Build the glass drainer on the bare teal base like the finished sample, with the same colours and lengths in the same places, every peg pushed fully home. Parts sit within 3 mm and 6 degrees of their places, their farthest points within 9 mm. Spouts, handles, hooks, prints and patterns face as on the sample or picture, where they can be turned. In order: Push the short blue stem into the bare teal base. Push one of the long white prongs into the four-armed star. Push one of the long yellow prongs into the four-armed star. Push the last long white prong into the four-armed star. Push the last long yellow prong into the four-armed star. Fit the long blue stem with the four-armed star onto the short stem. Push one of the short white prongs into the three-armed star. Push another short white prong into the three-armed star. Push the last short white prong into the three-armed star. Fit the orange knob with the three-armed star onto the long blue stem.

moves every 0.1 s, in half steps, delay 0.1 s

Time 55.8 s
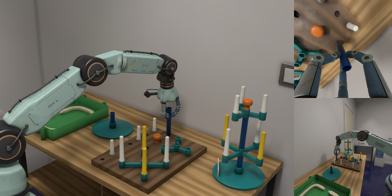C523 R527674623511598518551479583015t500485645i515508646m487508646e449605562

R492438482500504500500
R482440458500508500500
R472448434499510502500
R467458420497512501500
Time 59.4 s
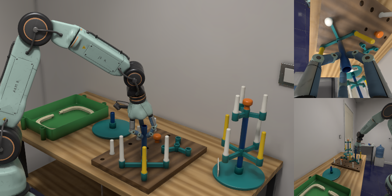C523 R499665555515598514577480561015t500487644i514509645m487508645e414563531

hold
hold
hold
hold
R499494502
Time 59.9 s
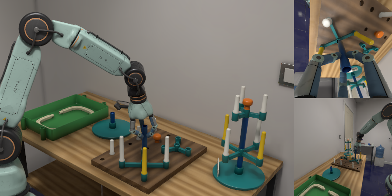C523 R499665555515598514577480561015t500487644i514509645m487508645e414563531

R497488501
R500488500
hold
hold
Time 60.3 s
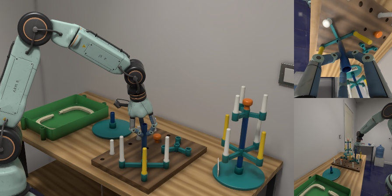C523 R499664555514598514577480561015t500487644i514509645m487508645e414562531

hold
R498500499
R498504499496500500500
R500508500494500499500
R502510501
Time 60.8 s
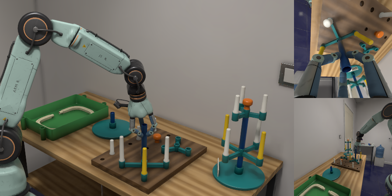C523 R499665555515598511577481561015t500487644i514509645m487508645e414562532

R500510500
R498510499
R500510500
R500498500
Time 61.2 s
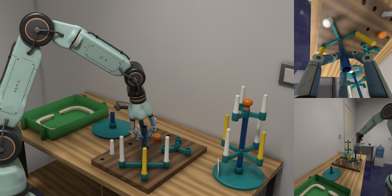C523 R499667555515598511577481561015t500487644i514509645m487508645e415563532

hold
hold
hold
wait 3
R500504500
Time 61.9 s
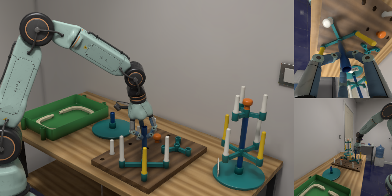C523 R499666555515598511577482562015t500487644i514509645m487508645e414563532

R500508500
R500510500
R500516500
R499518502
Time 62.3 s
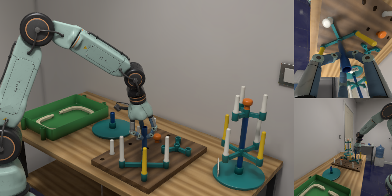C523 R499667555515598511577481561015t500487644i514509645m487508645e415563532

R497518501
R498520499
R500522500
R500522500
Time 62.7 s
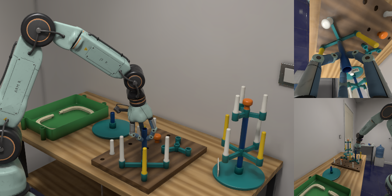C523 R499669555515598511577481561015t500487644i514509645m487508645e416563532

R498522499
R498522499
R498524499
R500528500
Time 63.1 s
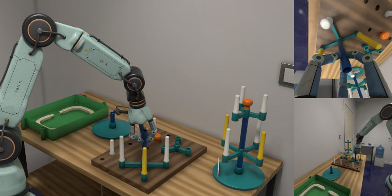C523 R499671555516598511576481561014t500487643i514510645m487509645e416564532

R502500501500500500500
R500500500499500502500
hold
hold
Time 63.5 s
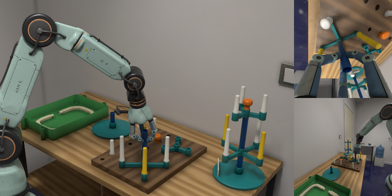C523 R499670555516598511576481562015t500487644i515509645m487508645e416563532

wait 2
R500500500499500502500
R498484499
R499462502501498503500
R496434507502496501500
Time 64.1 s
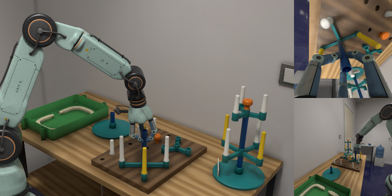C523 R499668555515598511577482562015t500487644i515509645m487508645e415563532

R493416517500492500500
R483414539500488500500
R477424563500486500500
R470438579500484500500
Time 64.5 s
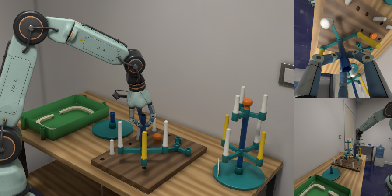C523 R496652561514598512572482567015t500487644i515509645m487508645e408561531

R465452588500482500500
R463462592502482501500
R462468593502484501500
R460474597502484501500
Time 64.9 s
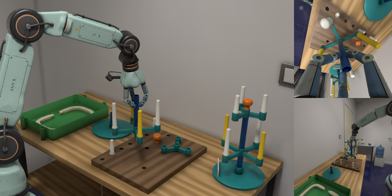C523 R489642580512598514563482576015t500487644i515509645m487508645e405561534

R460480597502482501500
R460484597502482501500
R460488597502482501500
R460492597502482501500
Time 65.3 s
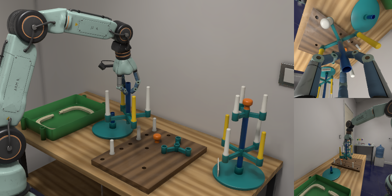C523 R480638601510598515553482583015t500487644i515509645m487508645e407563539

R460496601502482501500
R461498600502482501500
R459502599502482501500
R460506597502482501500
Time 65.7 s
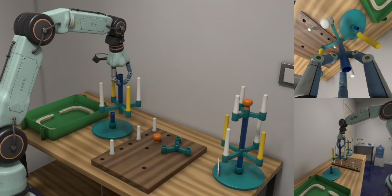C523 R472637623507598516541482589015t500487644i515509645m487508645e410568549

R461512595503484499500
R465520584503484499500
R473526565502486501500
R485530540502492501500
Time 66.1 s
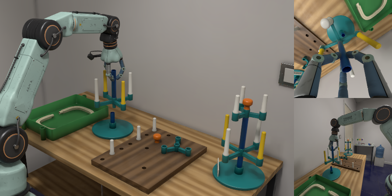C523 R463641643505598517530482594015t500487644i515509645m487508645e413575560

R493530517
R499516502
hold
R500498500
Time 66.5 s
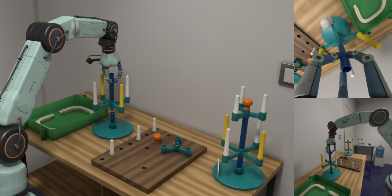C523 R462646646505598518528482594015t500487644i515509645m487508645e413576562

hold
hold
hold
hold
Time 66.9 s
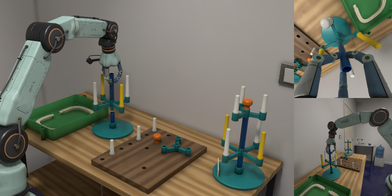C523 R462646647505598518528481594015t500487644i515509645m487508645e413576562

R501504498500498500500
R501508498
R500510500498500499500
R500510500
R500510500t500522487i471484479m529483478
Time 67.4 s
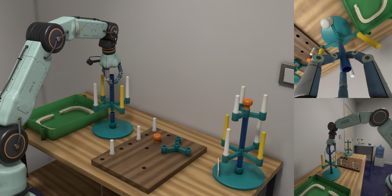C523 R462648646505598517527482595015t500487644i515509645m487508645e413576562

R498510499
R498510499
R500512500
R500518500
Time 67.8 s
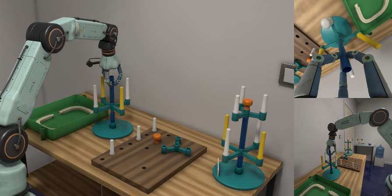C523 R462649646505598518527482594015t500487644i514510645m487508645e413576562

R500522500
R500526500
R501530503t500520488i471482479m530482477
R501500503500500500500
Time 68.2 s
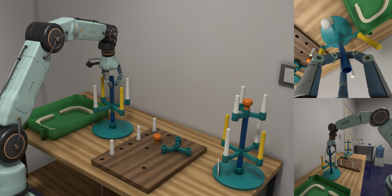C523 R462649646506598519527481594014t500488644i514510645m487509645e413576562

R501500503497500501500
hold
hold
hold
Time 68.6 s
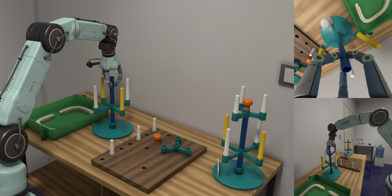C523 R462650646505598517527482595015t500487644i514509645m487508646e413576562

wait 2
R498500499
R498506499499500502500
R500510500
R499514502
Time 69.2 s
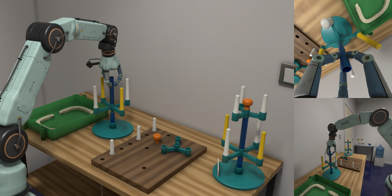C523 R462650646505598517527482595015t500487644i514509645m487508645e413577562

R499516502
R500518500
R500522500
R500522500
